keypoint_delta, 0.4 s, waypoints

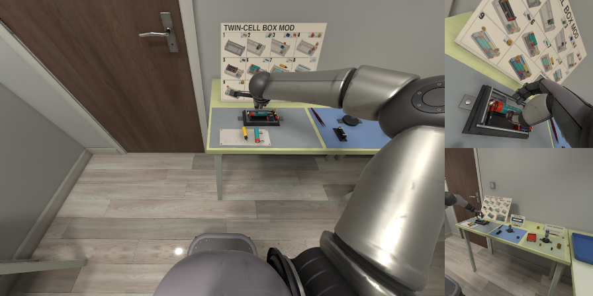R 144 399 478, 4 100 7, 44 -8 90, 23, tips 12 22 104, 20 57 105, 5 57 105, -8 34 55. Base. Camera 455, 0 82 58, 100 0 0

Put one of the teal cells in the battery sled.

R499498509475496501505504463t500500500i500500500m500500500r500500499 B500500500
